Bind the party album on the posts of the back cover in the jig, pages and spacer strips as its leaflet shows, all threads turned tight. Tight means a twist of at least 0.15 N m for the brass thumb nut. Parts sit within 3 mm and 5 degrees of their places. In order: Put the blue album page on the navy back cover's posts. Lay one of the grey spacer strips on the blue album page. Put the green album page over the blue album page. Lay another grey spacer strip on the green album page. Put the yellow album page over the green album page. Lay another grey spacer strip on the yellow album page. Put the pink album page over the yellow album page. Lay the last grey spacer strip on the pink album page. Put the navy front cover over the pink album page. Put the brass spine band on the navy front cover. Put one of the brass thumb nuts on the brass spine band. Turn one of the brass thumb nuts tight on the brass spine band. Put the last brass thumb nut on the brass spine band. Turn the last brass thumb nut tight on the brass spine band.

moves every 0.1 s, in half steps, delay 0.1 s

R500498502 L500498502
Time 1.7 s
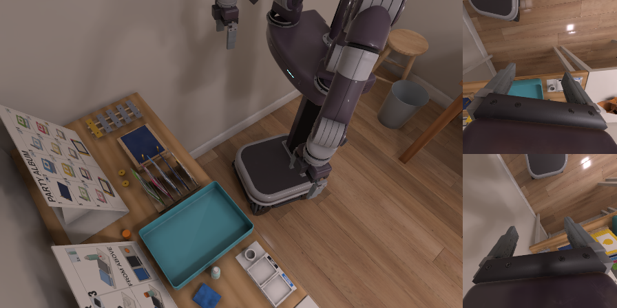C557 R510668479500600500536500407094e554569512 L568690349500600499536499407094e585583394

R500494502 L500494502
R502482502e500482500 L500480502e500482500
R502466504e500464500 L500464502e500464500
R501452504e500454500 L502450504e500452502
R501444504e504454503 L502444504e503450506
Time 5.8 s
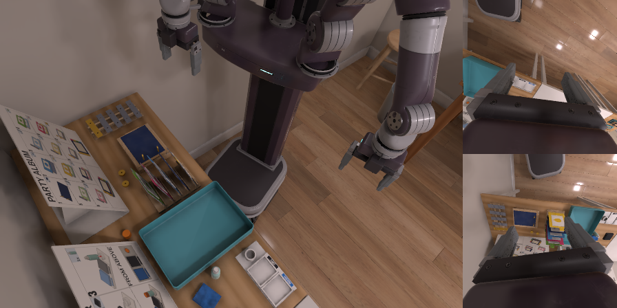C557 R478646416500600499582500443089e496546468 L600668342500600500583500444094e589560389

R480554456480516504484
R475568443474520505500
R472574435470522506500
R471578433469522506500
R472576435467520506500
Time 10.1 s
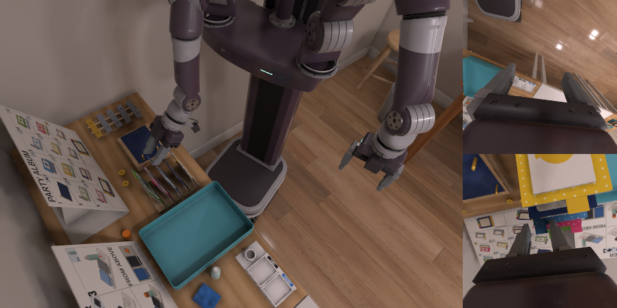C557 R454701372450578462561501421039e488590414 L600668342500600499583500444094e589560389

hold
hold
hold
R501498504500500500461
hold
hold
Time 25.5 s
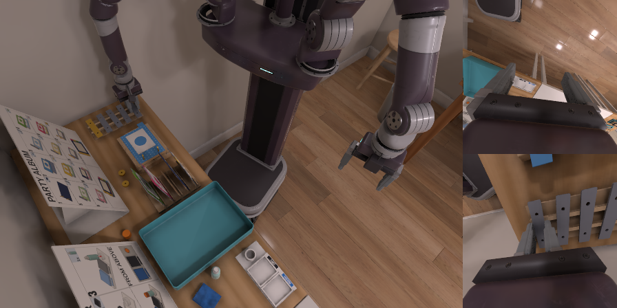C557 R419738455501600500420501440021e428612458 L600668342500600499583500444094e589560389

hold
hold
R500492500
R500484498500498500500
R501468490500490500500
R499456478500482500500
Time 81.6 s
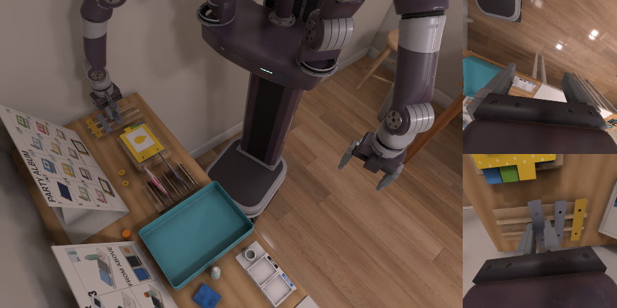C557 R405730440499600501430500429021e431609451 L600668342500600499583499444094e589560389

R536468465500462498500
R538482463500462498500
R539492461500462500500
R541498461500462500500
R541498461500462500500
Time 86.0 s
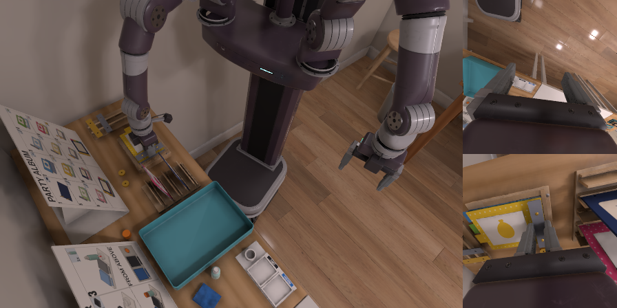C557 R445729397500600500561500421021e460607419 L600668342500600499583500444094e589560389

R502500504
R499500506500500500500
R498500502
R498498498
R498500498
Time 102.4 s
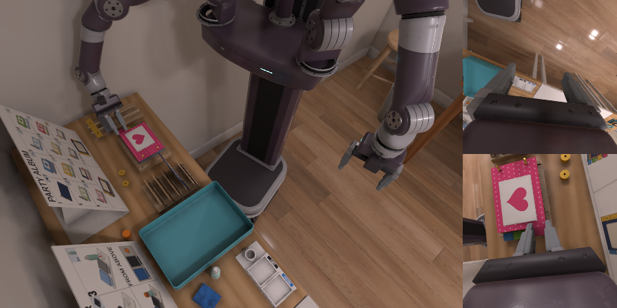C557 R416730419538580453422501438023e427625458 L600668342500600499583500444094e589560389

R500498502
R500500502
hold
R500500500500500502500
hold
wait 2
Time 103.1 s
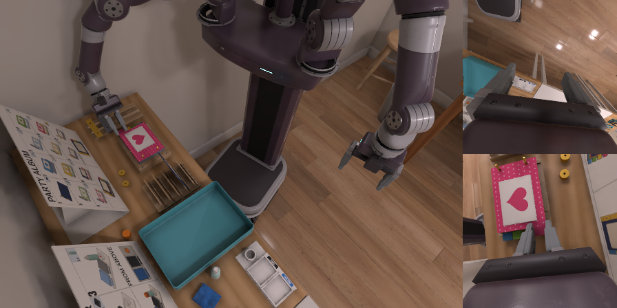C557 R416730419537580453422500438023e428625458 L600668342500600499583499444094e589560389

R500498502500500500510
R500498502500500500509
hold
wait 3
R501492504
R497488506
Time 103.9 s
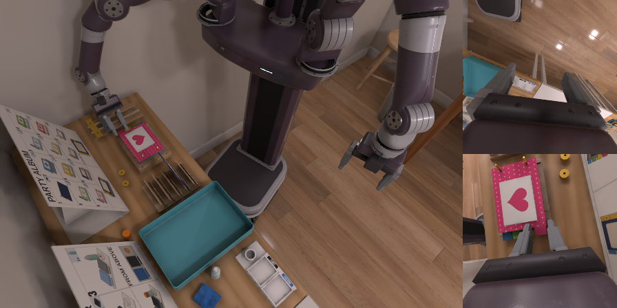C557 R415730419537580453422500438032e428625458 L600668342500600499583499444094e589560389

R491484511504500501500
R486486518511498505500
R479490523517498510500
R473498526524498513500
R469504526528498517500
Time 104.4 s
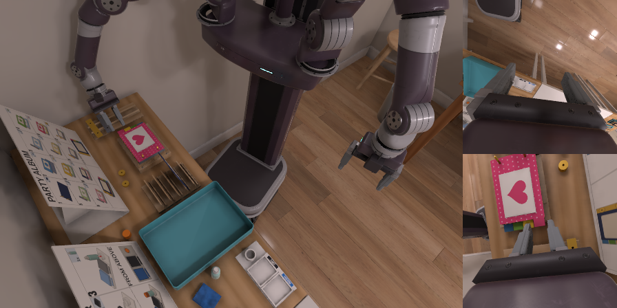C557 R411727424533587463422503437032e427620457 L600668342500600499583499444094e589560389

R465508527531498518500
R463510529531498520500
R461510529529500523500
R457510530528502527500
R457510530526502527500
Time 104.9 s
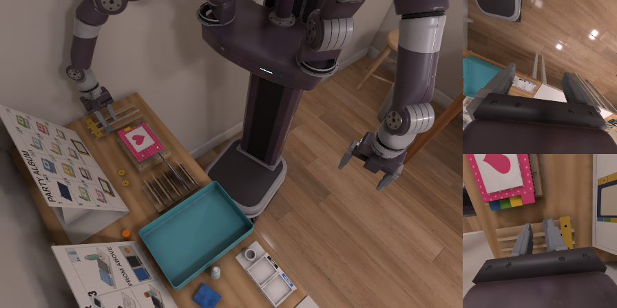C557 R401730431516598487421505438032e429618453 L600668342500600499583499444094e589560389

R463510527521502526500
R470510520517502522500
R480510515510502515500
R489510509505502509500
R495508507
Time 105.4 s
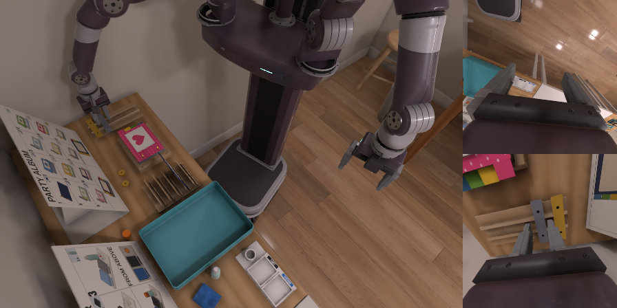C557 R394733435501600499420500440032e429618451 L600668342500600499583499444094e589560389

R498504502502500502500
hold
R502500502
hold
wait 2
R502504502
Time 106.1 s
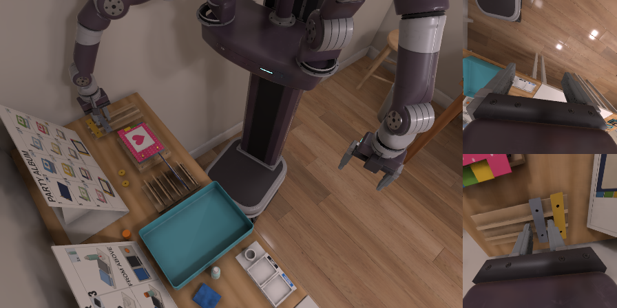C557 R393734436500600500420500440032e429620451 L600668342500600499583499444094e589560389

R502510502
R502514502
R500516502500500502500
R502516502
R502512502
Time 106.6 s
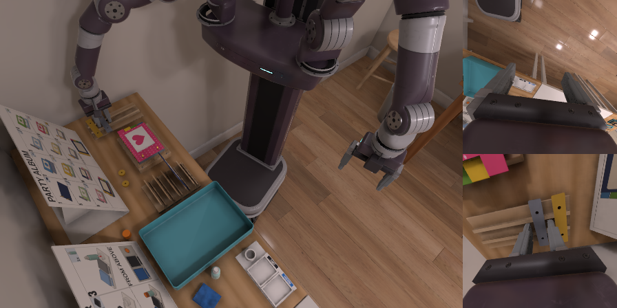C557 R394738436500600501420500440032e429622451 L600668342500600499583499444094e589560389

hold
hold
hold
R500500502500500500497
R500500502500500500497
hold
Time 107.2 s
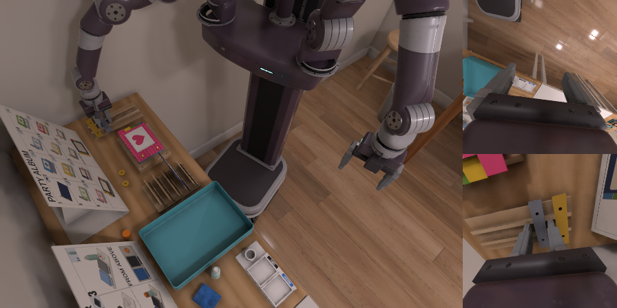C557 R394738436500600501420500440029e430624451 L600668342500600499583500444094e589560389

hold
hold
hold
R502498502500500500471
hold
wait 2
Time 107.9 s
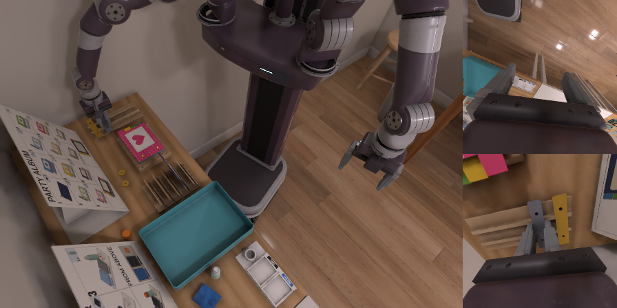C557 R394738436500600501420500440021e430623451 L600668342500600499583499444094e589560389

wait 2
R500492500500498500500
R504484498500496500500
R509468495500490500500
R519456490502484500500
R526446483500476500500
R535444475500468500500
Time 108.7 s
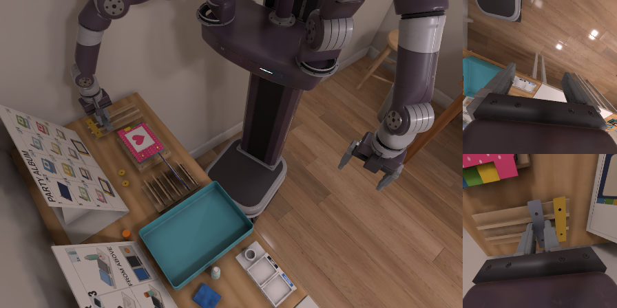C557 R395733434499600501424500435021e430617450 L599668342500600499583499444094e589560389

R541454473500464498500
R544468468502462498500
R548484468502462498500
R548492468500460498500
R548496468500460498500
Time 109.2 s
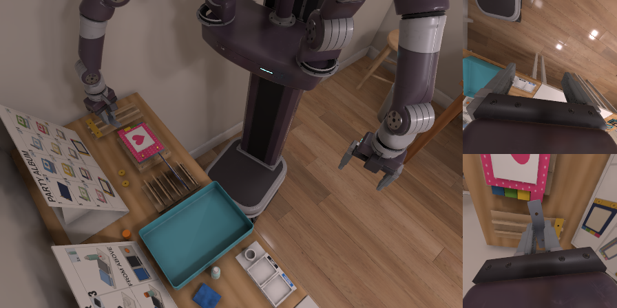C557 R406723427499600501448501414021e436606444 L600668342500600499583499444094e589560389

R548498468500460500500
R546498468500462500500
R546500468500462498500
R546500468500462498500
R546500468500460498500
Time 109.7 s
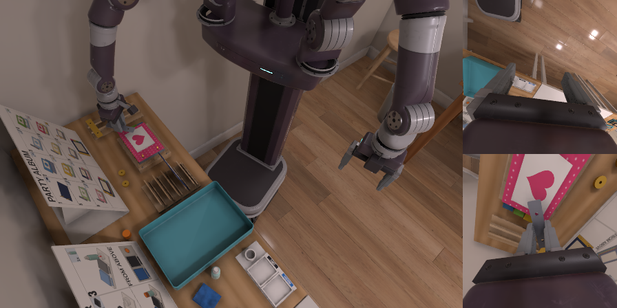C557 R418723418499600501481501402021e443603436 L600668342500600499583499444094e589560389

R545498470498460500500
R545498470498462500500
R545498470500462498500
R544498468500462498500
R544500468500460500500
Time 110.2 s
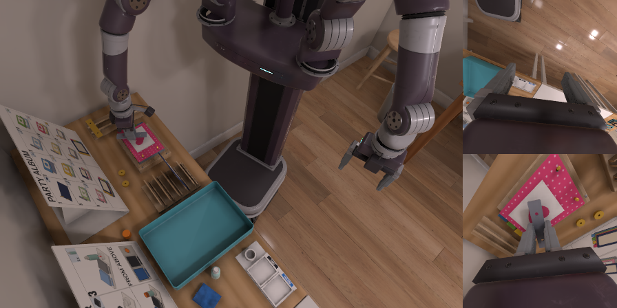C557 R429723409499600501517501401021e450602429 L600668342500600499583500444094e589560389

R544500468500460500500
R545500470500462498500
R543500472500464498500
R537500475500468500500
R530502480500474500500
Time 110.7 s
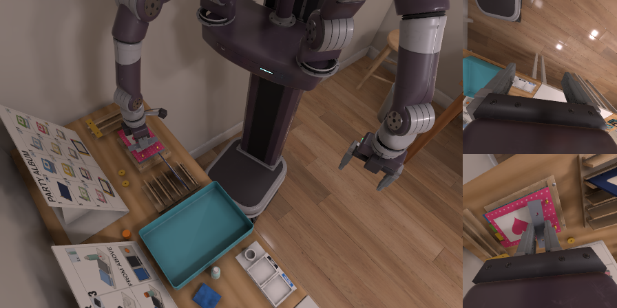C557 R441723401499600501549501413021e458602423 L600668342500600499583500444094e589560389

R521504487500482498500
R511504495498490498500
hold
hold
R500498502500500500500
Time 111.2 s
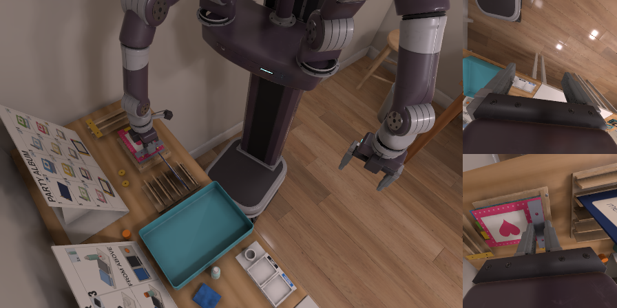C557 R445724397499600501562501421021e461603420 L600668342500600499583500444094e589560389

hold
hold
hold
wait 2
R499500504
hold
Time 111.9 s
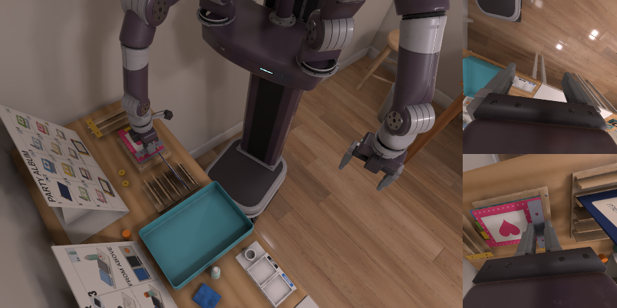C557 R445724397499600501562501421021e461603420 L600668342500600499583500444094e589560389

hold
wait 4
R500502502
R500504502
R500504502
R500504502
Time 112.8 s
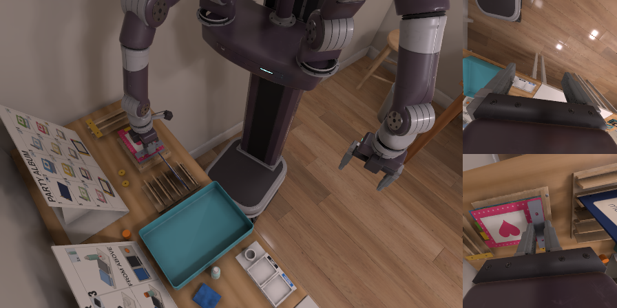C557 R445725397499600501562501421021e461604420 L600668342500600499583500444094e589560389

hold
hold
R498500502
R498502502
R500506502
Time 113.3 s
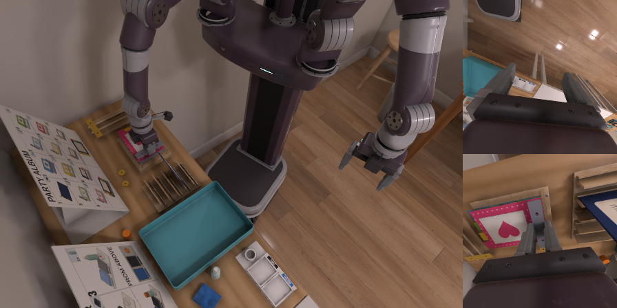C557 R445726397499600501562501421021e461605420 L600668342500600499583500444094e589560389

R500508502
R498510502
R496508502
R498506502
R502504502
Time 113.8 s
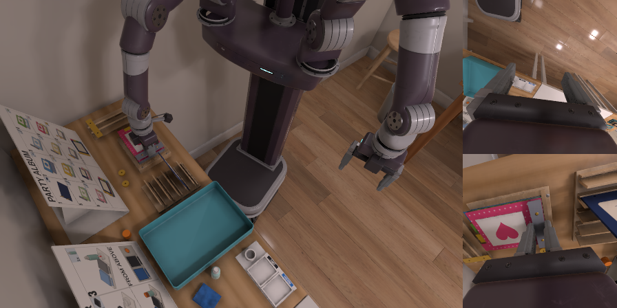C557 R445728397499600501562501421021e460607419 L600668342500600499583500444094e589560389

R504502501
R504498503
R503498506
R499500506
R496500502
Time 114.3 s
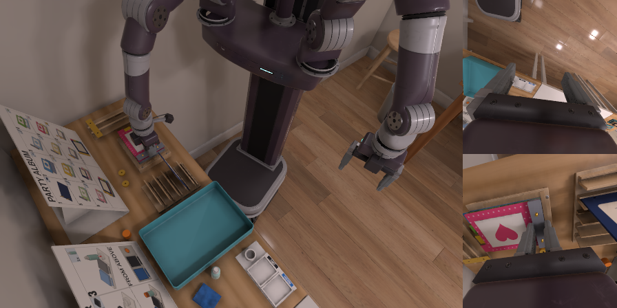C557 R445729397499600500562501421021e461607419 L600668342500600499583500444094e589560389

R498500498500500500500
R498502498
R500504502
hold
hold
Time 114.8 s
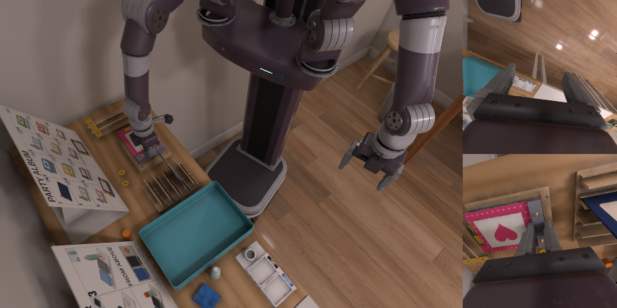C557 R445730397499600501562501421021e460608419 L600668342500600500583500444094e589560389

hold
R498500502
R498502502
R498504502
hold
hold
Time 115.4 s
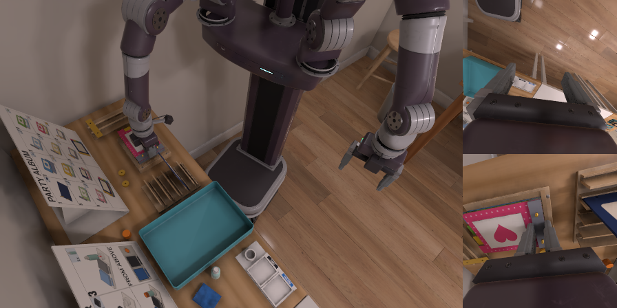C557 R445730397499600501562501421021e460609419 L600668342500600499583500444094e589560389

hold
R500498502500500500511
hold
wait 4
R500490502498500500503
R498482502498498500507
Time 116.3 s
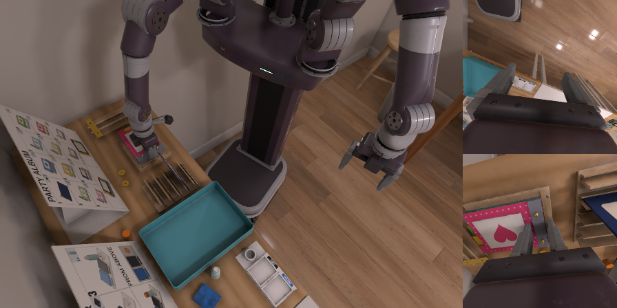C557 R445730397499600501562501421032e460609419 L600668342500600499583500444094e589560389

R497470504494496503500
R495464507491492507500
R491462507485488512500
R487464508482484514500
R487470506482484514500e508476533 Le500498498
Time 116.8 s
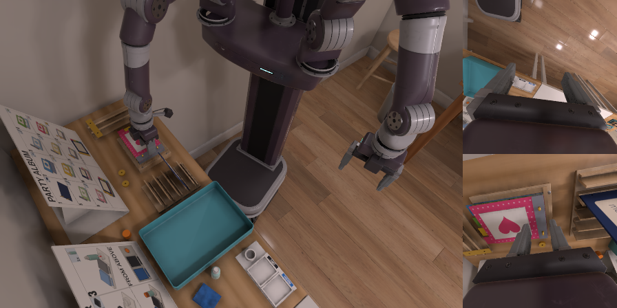C557 R444723398494600494566499425039e461601422 L600668342500600500583500444094e589560389

R489478507484488514500
R491482507486490514500
R491480509486486516500
R490478513484482518500e542514577 Le500498498
R488478514482478516500e524502560
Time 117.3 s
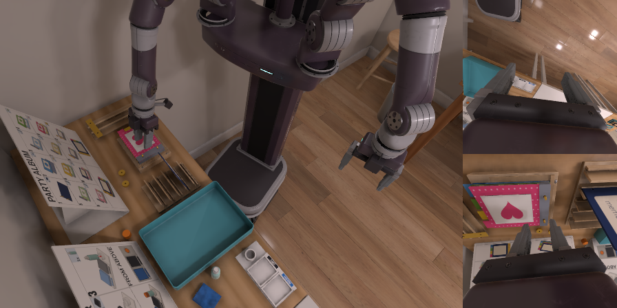C557 R440717399482595476576498436039e469599439 L600668342500600500583500444094e589560389

R490480513481472508500e490488534 Le500496498
R491482509484468500500 Le498502502
R493484509485464494500
R495484509485464492500
R497482508485464492500
